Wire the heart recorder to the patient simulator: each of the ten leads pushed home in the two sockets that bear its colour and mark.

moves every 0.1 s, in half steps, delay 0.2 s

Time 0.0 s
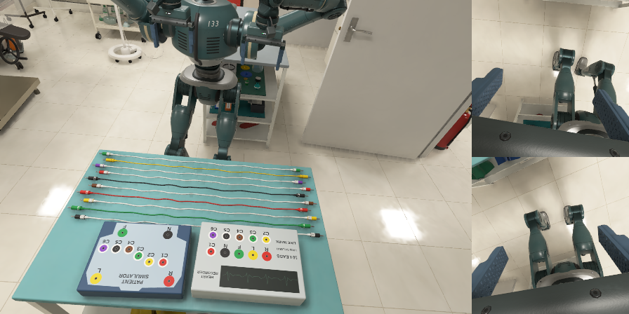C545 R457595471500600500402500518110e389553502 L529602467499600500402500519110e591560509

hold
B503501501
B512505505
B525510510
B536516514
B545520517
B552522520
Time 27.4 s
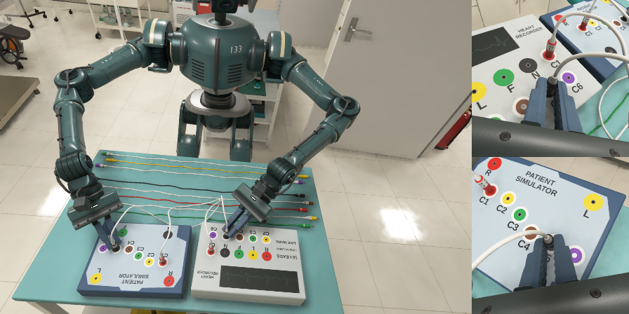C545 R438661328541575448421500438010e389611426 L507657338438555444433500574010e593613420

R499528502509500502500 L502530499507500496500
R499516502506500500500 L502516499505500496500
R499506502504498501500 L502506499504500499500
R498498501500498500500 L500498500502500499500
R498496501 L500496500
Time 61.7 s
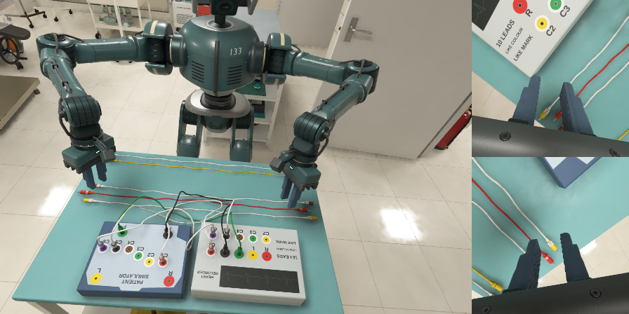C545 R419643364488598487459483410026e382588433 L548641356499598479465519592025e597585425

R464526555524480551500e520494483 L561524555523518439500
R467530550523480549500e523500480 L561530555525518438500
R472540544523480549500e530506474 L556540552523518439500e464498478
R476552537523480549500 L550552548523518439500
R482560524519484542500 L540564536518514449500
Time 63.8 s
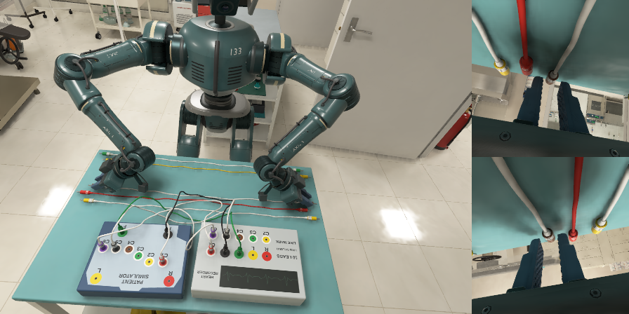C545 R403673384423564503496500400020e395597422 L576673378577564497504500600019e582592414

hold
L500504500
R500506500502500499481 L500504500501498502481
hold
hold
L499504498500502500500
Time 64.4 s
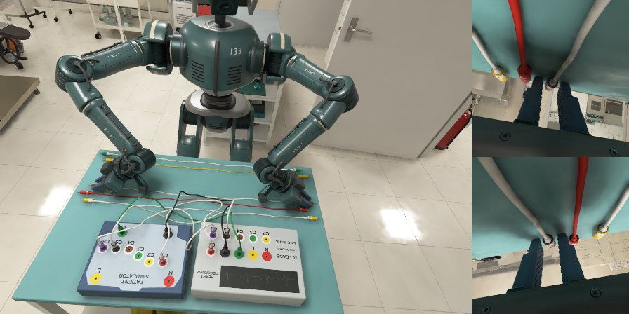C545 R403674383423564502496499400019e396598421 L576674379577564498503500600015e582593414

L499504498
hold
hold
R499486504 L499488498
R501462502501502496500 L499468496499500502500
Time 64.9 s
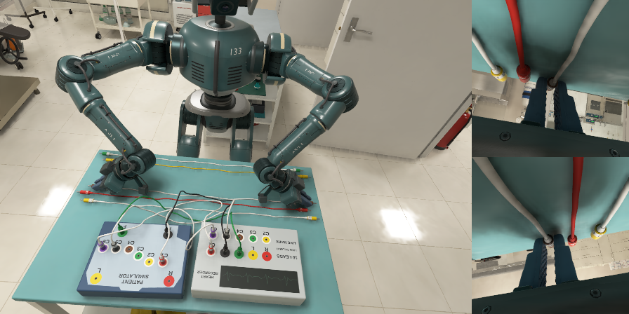C545 R403674383423564502496499400011e396598421 L576674378577564497503500600010e582593414

R508424491489510491500e482450518 L494436495497496509500
R514400483479520486500 L490416495494492516500
R520404475468530476500 L485416492491488526500
R522420468462538470500 L482428489488486535500
R526432461459542469500 L476438484487484540500
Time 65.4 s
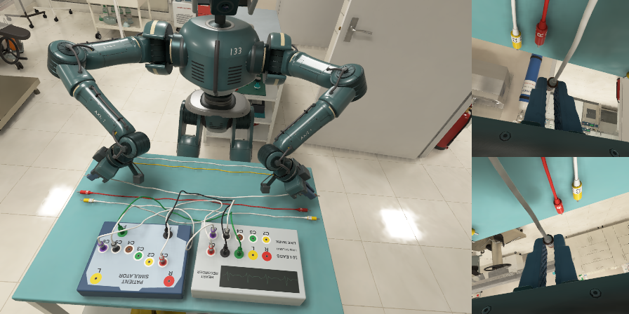C545 R405657381430571503486489402011e392589425 L574660377570571498500503600010e586586417

R534442452457542467500 L471442482485484540500
R538452445455542468500 L466446477485484540500e522482525
R540458440455542468500e504486501 L461452474485484540500e516486518
R543468435457542467500 L453460468485484540500e512494511
R544474432457542467500 L448468466485484540500
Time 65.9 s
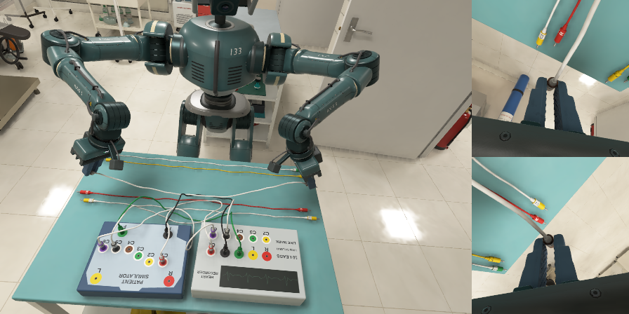C545 R414640368455589493443465426011e388584429 L566643372540591495482513597010e596579426

R544482430457540467500 L445476464485484540500
R546484430455540468500 L443482463485484540500
R546486430455542468500 L442490461486484542500
R545490428457542467500 L440494462486484542500
R544494426455542468500e519510486 L440500462485484540500e506518498
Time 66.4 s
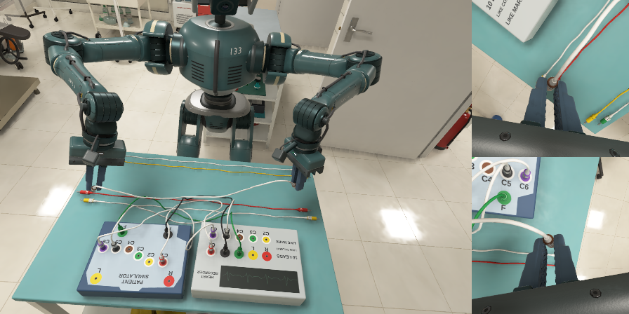C545 R426633350477592469410467471011e391584427 L551635363505599485461515591010e598580427

R546500425455542468500e524512482 L440504460483484541500e503518497
R551506420457540469500e536518474 L435510457482482545500
R554516415463534474500 L429518451482482549500
R547552427476520484500 L425532445482482549500
R535584452489508493500 L424544444484484543500
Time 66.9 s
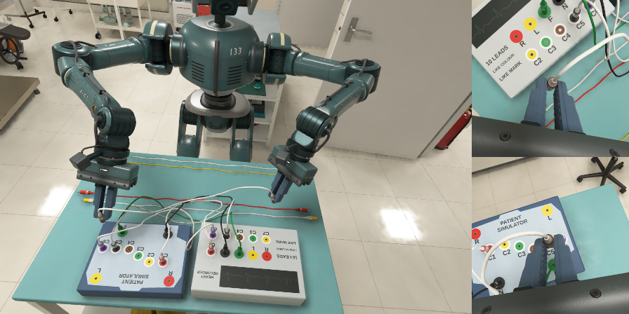C545 R439633329485579441402495517011e398588421 L534636351469590469442508581010e599585426

R521590494 L435552453489490526500
R509578531e485526505 L452554465
R505550543 L471542480499500502500
R504524532 L486528490
R503508518 L497516497
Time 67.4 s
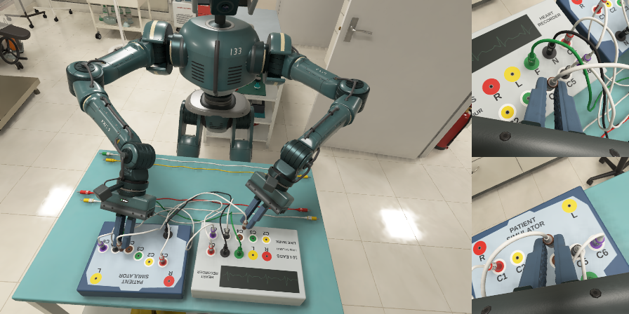C545 R446653325486575436403502523011e406598416 L518648339451576457433499574010e594597420

R500502506
hold
L500500500
R500500500
R502508501 L498506501
R502514501 L498512501e498498499
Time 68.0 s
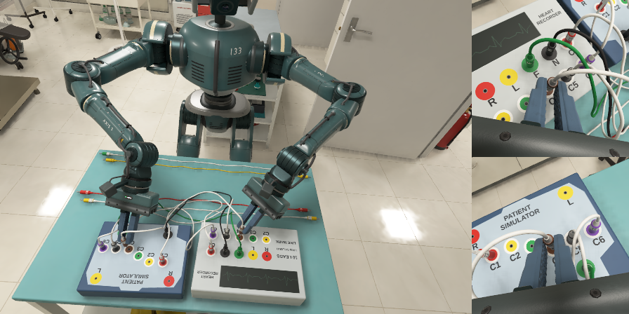C545 R447654328486576436403501523011e403599417 L517651338451576457433499574010e592599418

R502514501 L498514501
R502510499 L500510500
R502510499 L500510500
R500508500 L502508499
R500508500 L500508500
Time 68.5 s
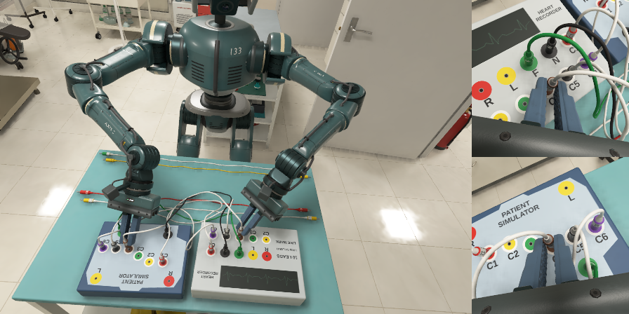C545 R447657328486576436403501523011e404600417 L516654338451576457433499574010e591600418

R500508500 L500508500
R500508500 L500508500
hold
hold
R500516500502500499500 L500516500501500498500
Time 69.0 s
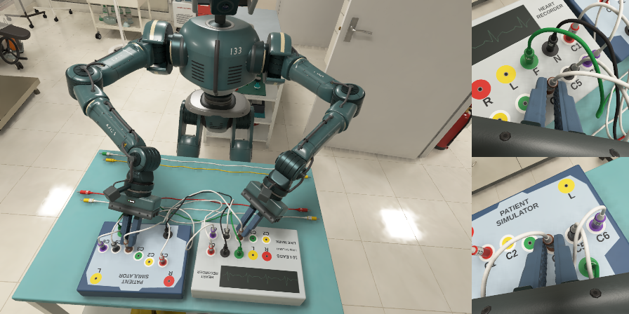C545 R447659328486575436403501523011e404601417 L517655338451575457433499574010e591600418

R500528500504500499500 L500526500503500495500
R500536500506500498500 L500534500505500494500
R501540502508500498500 L502538501
R501546502 L502544501507500496500
R501548502510500499500 L502546501
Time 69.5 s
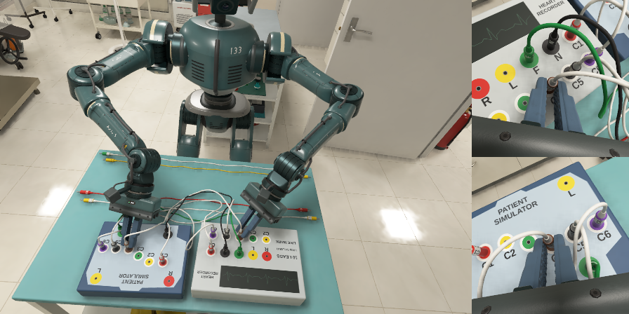C545 R447660328486575436403502524011e404602416 L516657338452576456433500574010e590601417

R501544502 L502542501
R501542502 L502540501
R501530502508500500500e502500499 L501528502
R501516502506500498500 L501516502505500496500
R501506502504500499500 L500506500504500499500
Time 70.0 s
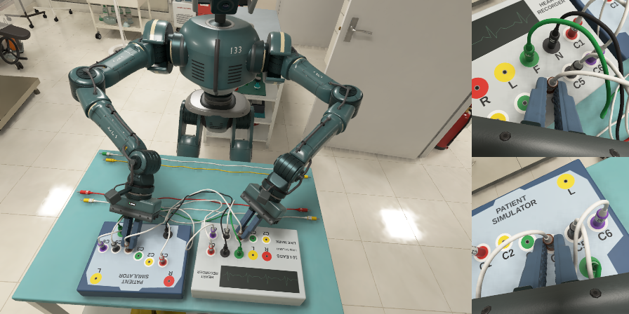C545 R447661328486575436403502524011e405603416 L517658338451576456433500574010e590602417

R500498500500500500500 L500498500502500501500
L500496500
R500496500 L500496500500500500500e501488502
hold
hold
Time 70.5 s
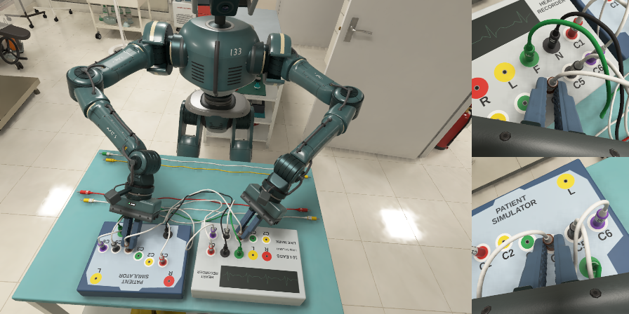C545 R447661328486576436403502524011e404602417 L517658338451576457433499574010e591602418

R501496502498500501510 L500496500498500501510
R501496502498500501508 L500496500498500501508
hold
hold
R500502500 L502500501
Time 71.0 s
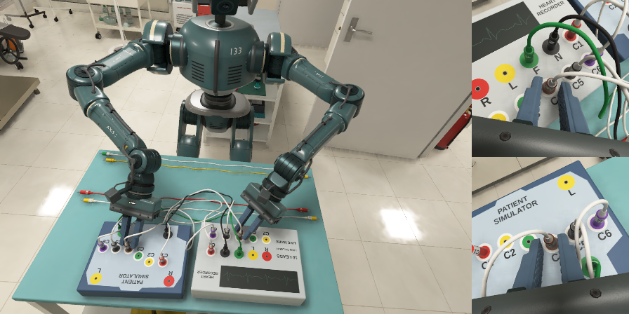C545 R447660328486575436403502524019e404602417 L516657338451576456433499574018e591601418

R501488510 L509488508
R503472524502498499500 L517472516
R503444545505496503500 L530450529503502495500
R499428565509492508500 L541434544505504490500
R487434581522480516500e457446532 L547434557508510479500
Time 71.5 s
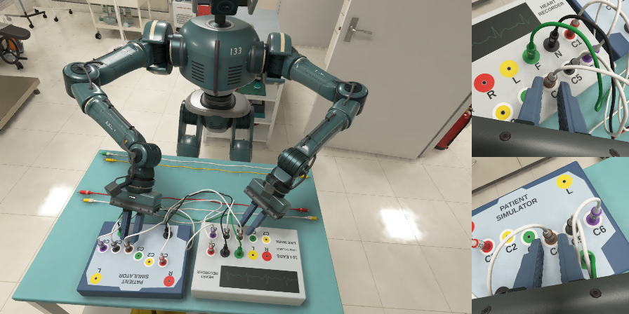C545 R448656332486576436403501523019e402600417 L519653340451576457433499574018e593599419

R472454588535468525507e462448532 L549450565512514465507
R462474587540462530500e466460531 L548470567516516457500
R459488584543460531500e471472528 L548484569518518455500
R457496584543460531500e476478524 L549496571518518455500
R456500582543462531500 L547500573518518455500
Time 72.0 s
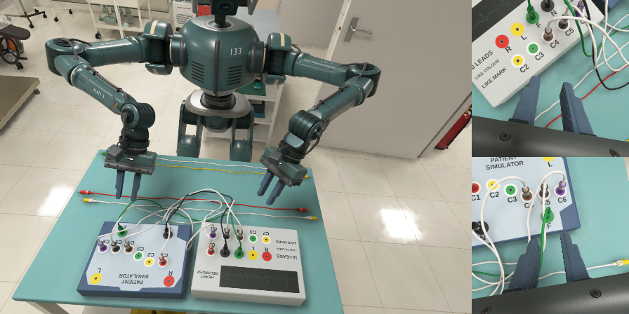C545 R441643354483587453402479495026e392588425 L532639357471591469443509582025e600588427

R454502581543462531500 L545506574518518455500e494468506
R454506581543460531500 L545510572518518455500e491468505
R452508582543460531500 L545512572518518455500
R452510582543462533500 L545512572518518455500
R453510579543462531500 L545516572518516455500
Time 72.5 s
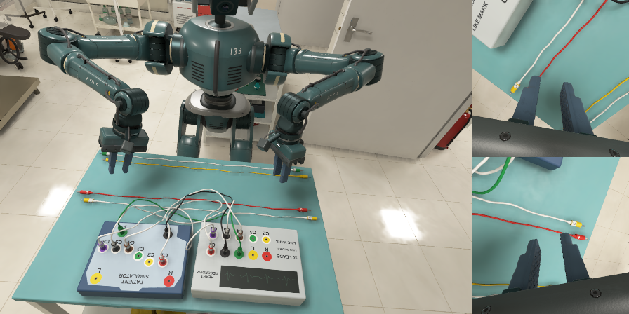C545 R429643376469593479422463450026e386583431 L545640376507599486463516592025e600579430

R452512577543460531500 L544518570516516456500
R450514578543460531500e491494511 L542520571516518456500
R452516577541462531500 L542522569518518455500
R452518577541462531500 L542526569518516455500e473494481
R452524575541462531500 L539534567516516457500e468500476
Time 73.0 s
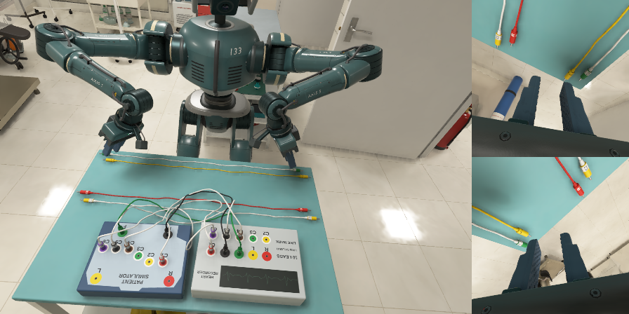C545 R416647397446584498458471414026e382582435 L557645396546589495486513598025e598576429

R452536575538464530500 L538546564515516460500
R455550572535468525500 L534558559514514464500
R468564552522480516500 L525568541510510476500
R482570529511492507500 L513568521503504489500
R493554512e510524484 L505552509501500498500
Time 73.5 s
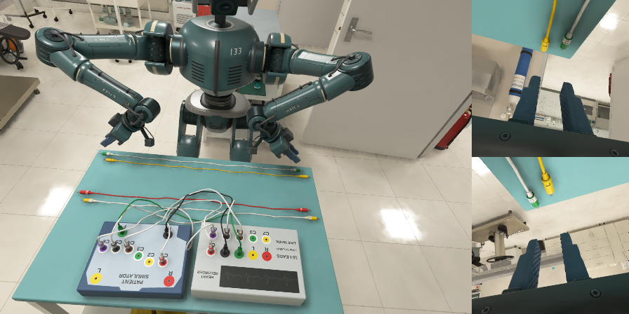C545 R403657417425566503494498400026e380586436 L567657413575566497503501600025e590579422

R499534504500500500500 L501534504
R502516499 L498516501
hold
L500500500
R500500500
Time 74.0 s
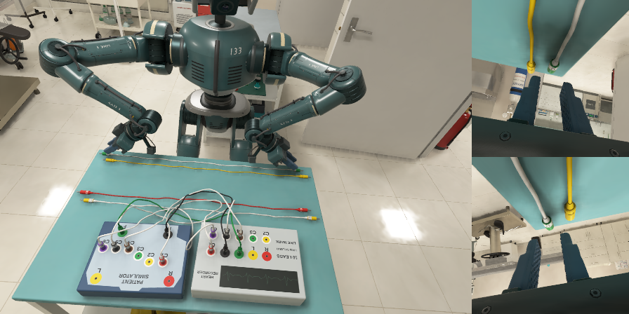C545 R401668420423564503496500400026e381592433 L568668415577564497503500600025e586587417

R498500501500500500494 L502500499500500500494
R492504500 L508504500
R484510501 L515510500
R484524501 L515524500
R488534502 L510534499500502500500
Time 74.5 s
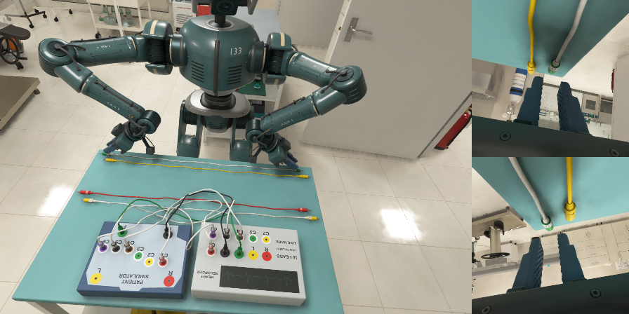C545 R400668420423564503496500400020e381593434 L570668415577564497503500600019e586587417

R494530500 L506530500
R498520499 L502520499
hold
R500504500
hold
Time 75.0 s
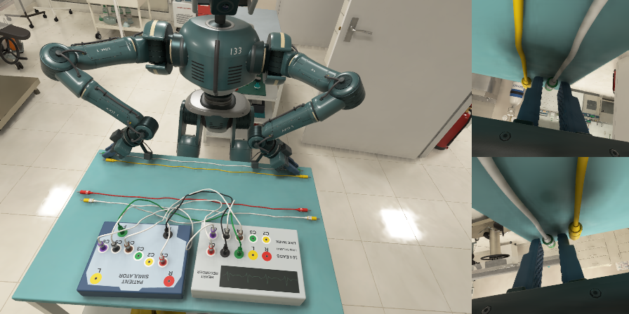C545 R398675420423564503496500400020e380596434 L572674415577564497504500600019e587591416

R500504500502498499481 L500504500501500502480
hold
R501504504
hold
hold
hold
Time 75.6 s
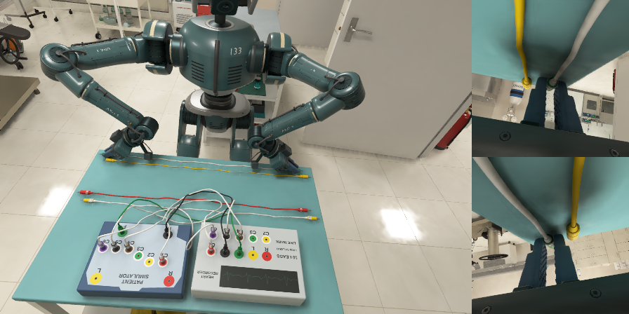C545 R398675419423564502497499400011e380596434 L572674415577564497504500600010e587591416

R501486502 L500490500
R502462499501502498500 L499472498
R510424486494506495500 L496442493497498505500e517454520
R517398472487512491500 L493420490497496509500
R525396453476524482500e492448528 L488414481493492519500
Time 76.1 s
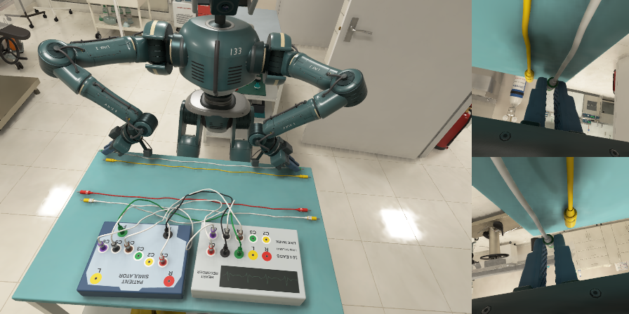C545 R398669419424565503496500400011e379594435 L571670414576565497504500600010e588589417

R535410437465536473500e494454523 L486420473490486530500
R542430425459540469500e502468512 L481428464488484537500
R544444418457540469500e506482500 L478438456484484538500
R544456411457542469500e510486493 L474446449484484538500
R545466409457542467500e515488487 L471454444485484540500
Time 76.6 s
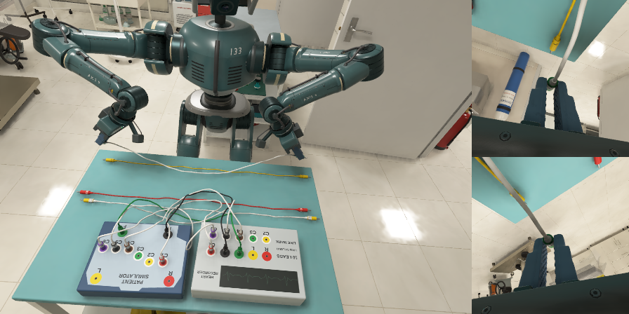C545 R407644403441581501466476409011e377582441 L567648407557582498492509599010e600576431

R549474406455540468500e518494482 L468464437485484540500
R551480405455540468500e519498480 L465472433485484540500
R550484403457542467500e520502477 L465478431485484540500
R549486401455542468500e522508475 L464484429485484540500
R548490402455542468500e523508474 L464490429485484540500
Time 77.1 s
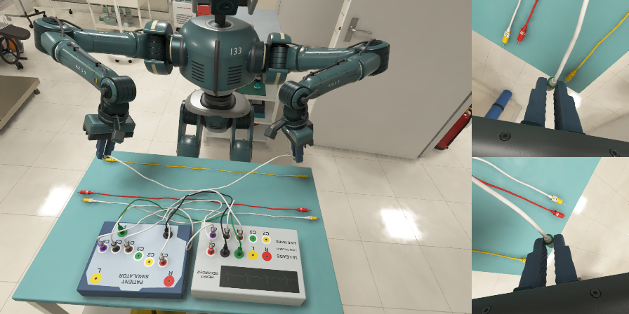C545 R421636378466593483425463445011e381579437 L558637390524597491472515595010e606575438

R550494403455540468500e525508473 L463492428485486540500
R549496401455540468500 L463496428485486540500
R549496401455542468500 L461500428485484540500
R550500397455542468500 L459506427483482541500
R553504392457538469500e556520456 L456510425482482543500
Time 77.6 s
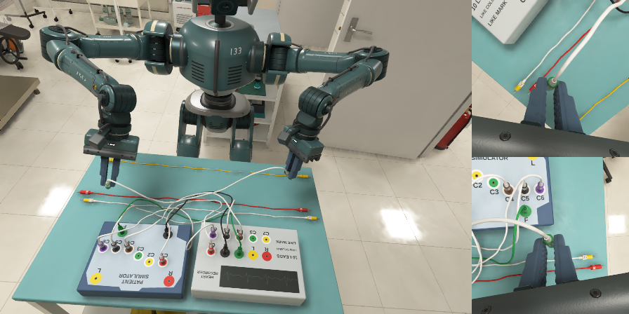C545 R434632351483588456403478493011e388582430 L548635371488597479453513587010e607580436

R557512386468528478500e577522450 L453516420483482547500e495532483
R559522384479516487500e598532445 L448522418483482547500e491538476
R550554403488508495500e594546453 L446534420486486536500e477538465
R537584436e574556467 L447544430490492524500e464536457
R521590487e527546486 L453550447493496512500e461530460
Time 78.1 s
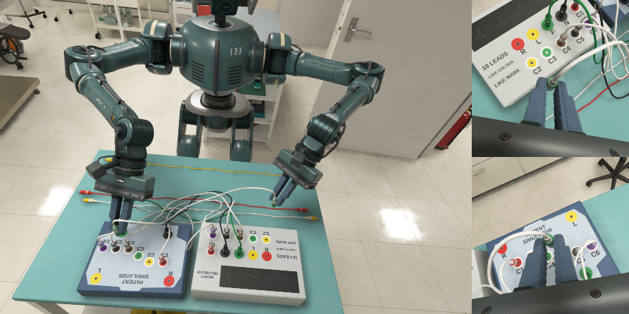C545 R449635322486576437403502524011e407588417 L536639349456581461435502576010e605588431

R509578531e485530500 L462550465
R505550543e475510506 L475540480
R504526532e481502506 L487526491
R501510518 L495514497
hold
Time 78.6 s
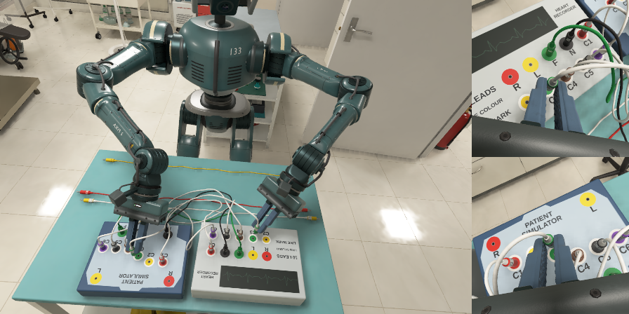C545 R454654322486575435403502524011e413597413 L526650338451576457433500574010e596596422

hold
hold
R502508499 L500506500
R504514499 L498512501
R502514499 L498514501
R500510500 L500510500
